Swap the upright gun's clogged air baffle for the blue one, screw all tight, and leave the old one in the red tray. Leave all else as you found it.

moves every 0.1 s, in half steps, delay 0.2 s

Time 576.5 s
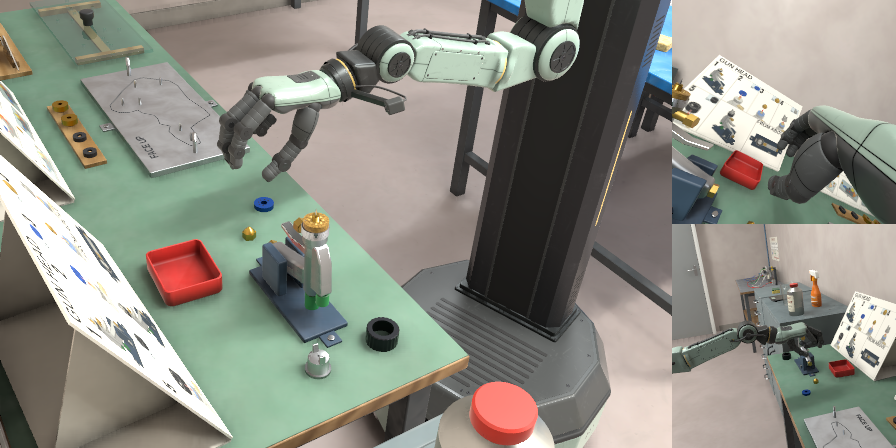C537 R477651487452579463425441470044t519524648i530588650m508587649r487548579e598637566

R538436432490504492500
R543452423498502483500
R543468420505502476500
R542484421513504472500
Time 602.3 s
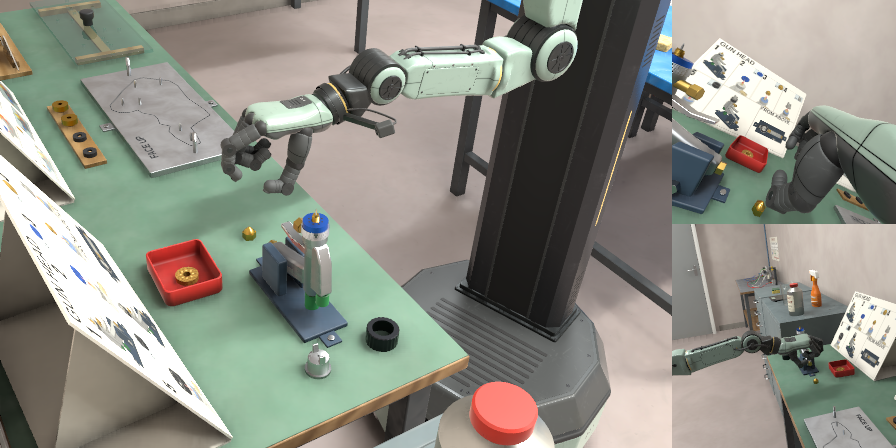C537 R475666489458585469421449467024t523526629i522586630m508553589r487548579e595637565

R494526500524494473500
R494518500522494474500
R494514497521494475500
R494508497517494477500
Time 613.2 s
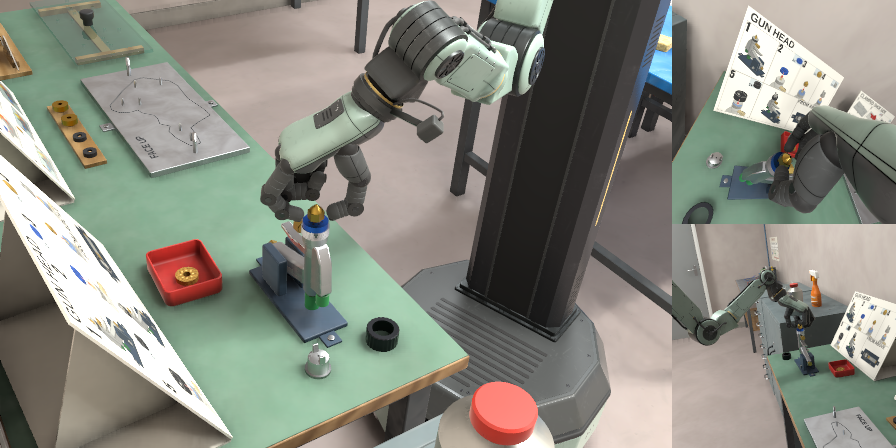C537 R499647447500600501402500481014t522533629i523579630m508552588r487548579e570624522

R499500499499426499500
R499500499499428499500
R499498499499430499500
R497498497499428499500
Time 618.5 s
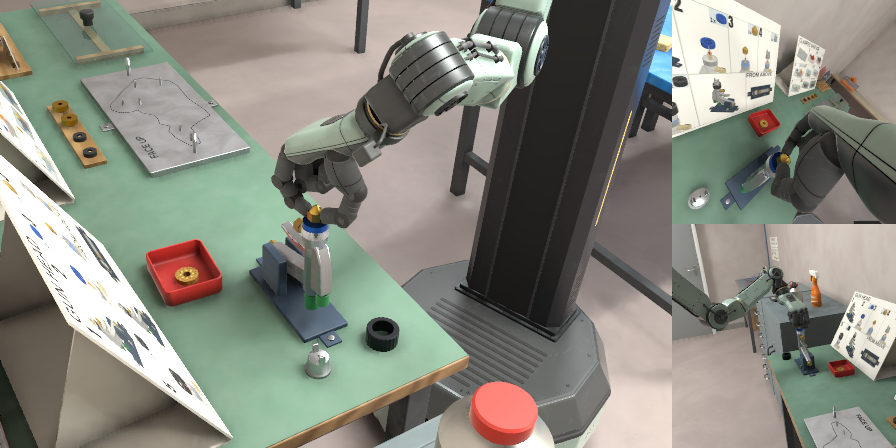C537 R500647447499600499421500561006t522538628i525571631m508554576r487551567e566613506

hold
Rt501504498i501495497
R500500497501498499500t500501500i500499500
Rt500499500i500501500
R500500497501498499500
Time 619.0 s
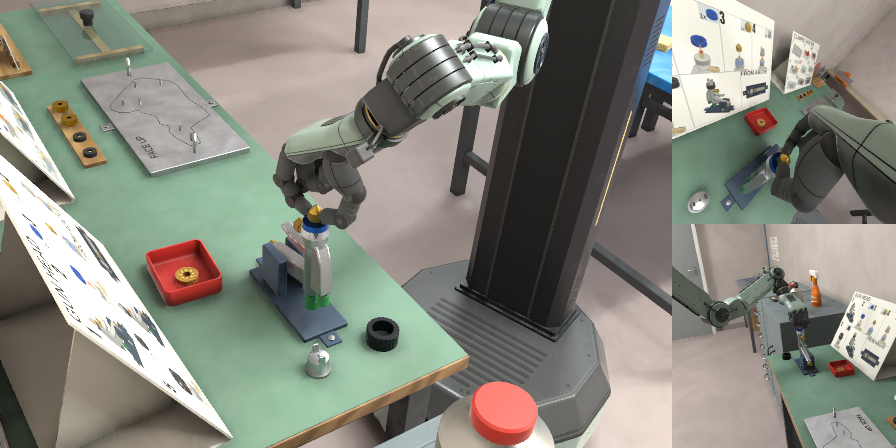C537 R500647447499600499422500563006t522537628i525571631m508554576r487551567e565612505

Rt500499500i500501500
R501500499501498499500t500498500i500501500
R501500501501488499500t501495501i500505500
R500500500500468500500t501495500i499509499m500499506r500498505
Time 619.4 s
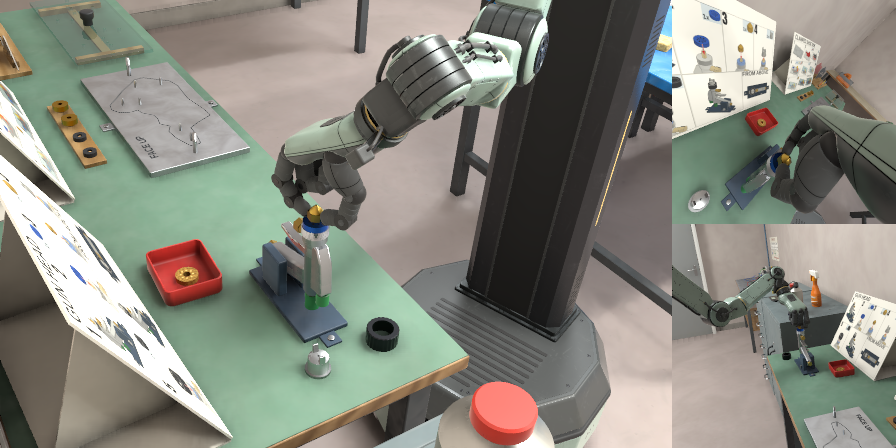C537 R500647447500600500422500562009t521536629i525573631m508554576r487551567e565612505

R499500501500448500500t501498500i499506499m500498509r500497508
R499500501500430500500t500501500m500498509r500497508
R499502501499422499500t500502500m500500507r500499506
R497502500497420500500i499499500r500500504
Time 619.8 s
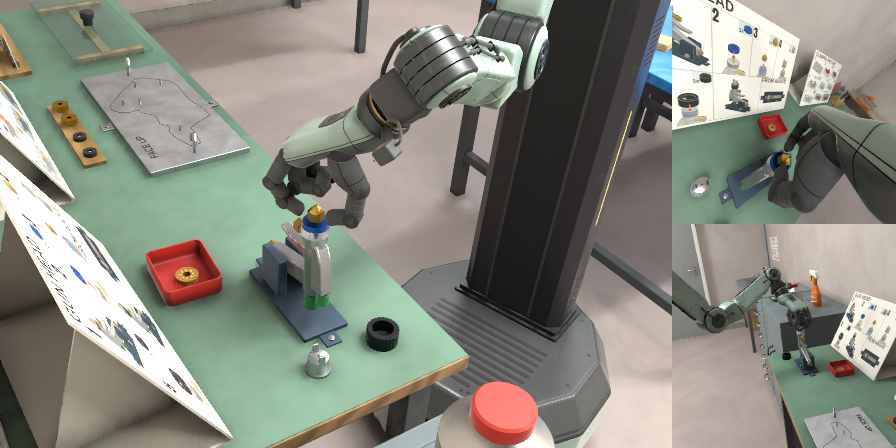C537 R500647447500600501407500536016t522531629i524580630m508552583r487548574e567616510

R497500500499420501500m500500503r500501503
R497500500499422501500
R499500499499424499500m500500501
R499500499499426499500
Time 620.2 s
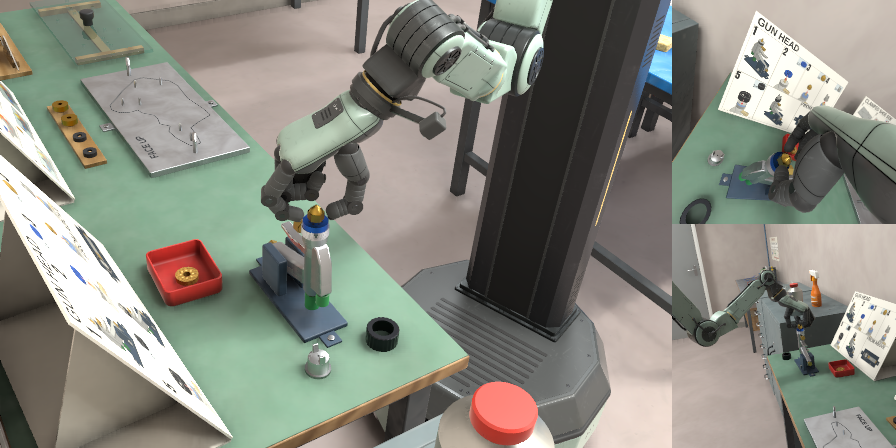C537 R499647447500600501403500475014t522533629i523580630m508552589r487548579e570624523

R499500499497428500500
R499500499497428500500
R499498499499428499500
R497498497499428499500
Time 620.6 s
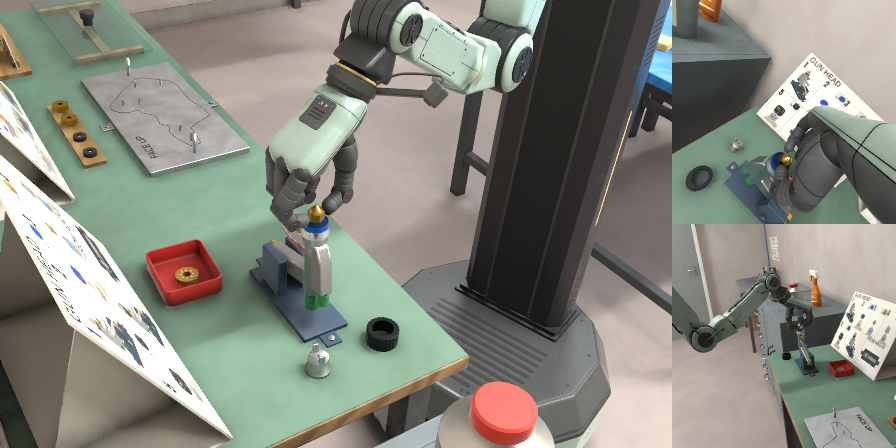C537 R499648446499600501432500427014t522533629i523579630m508552590r487549580e568627530

R497502497500428497500
R499502499500426497500
R500500497500424497500
R501498499500422497500
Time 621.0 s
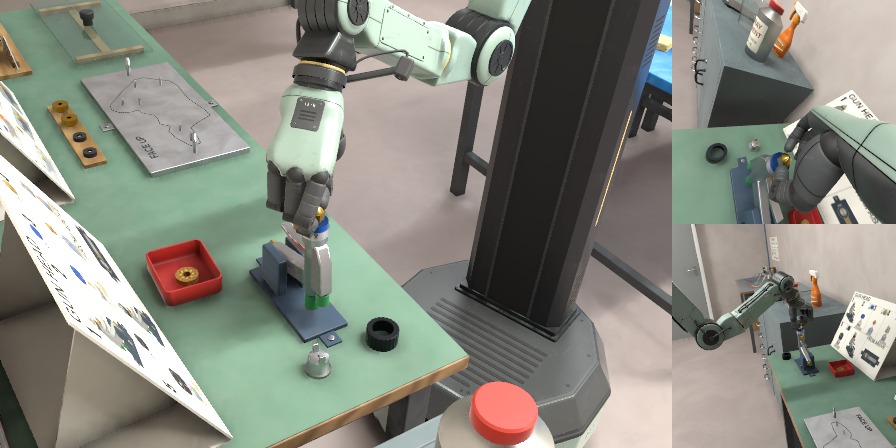C537 R499648446499600501481501402014t522533629i523579630m508552590r487549580e560624530

R501498499500418497500
R501498499500416497500
R501498499500418497500
R501498499500430497500
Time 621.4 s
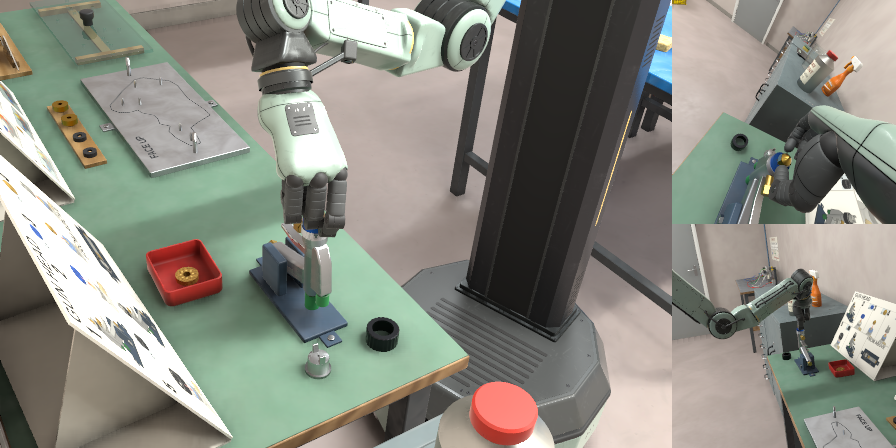C537 R499648445499600500541501409014t522533629i523579630m508552590r487549580e548615525

R501498499500446497500
R501498501501468499500
hold
hold
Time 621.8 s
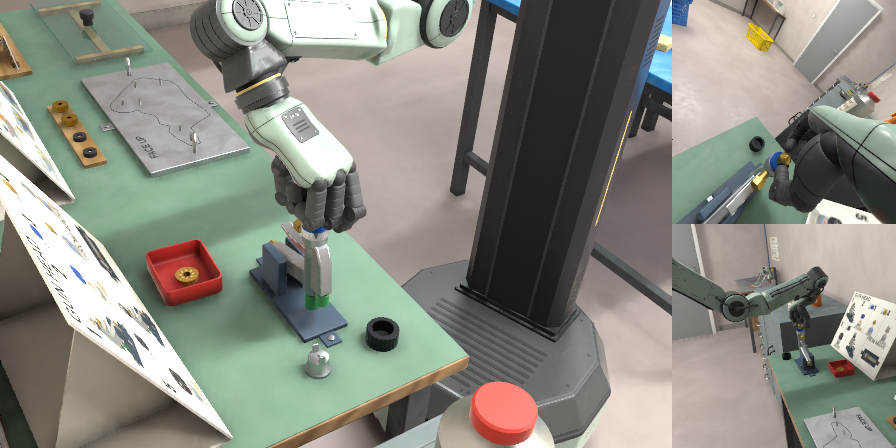C537 R500648445500600500579500439014t522533629i523579630m508552590r487549580e538603516

Rt500501500i500499500
Rt500504500i501496500
Rt500505500i501495500
R500500500500502500500i500495500
Rt500498499i500495500
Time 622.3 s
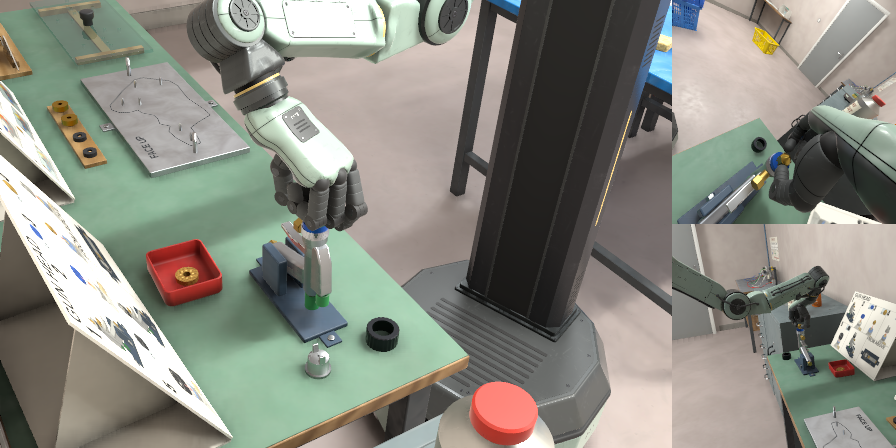C537 R500647445500600500580500440012t522534629i523578630m508552590r487549580e537601515

R501500499500504500500t500497499i500495500
R501500499500520500500t500497500i501495500
R499500501500538500500t500502500i500498499m500500499
R497500503500560500500t501506498i501497497m500500496r500500497
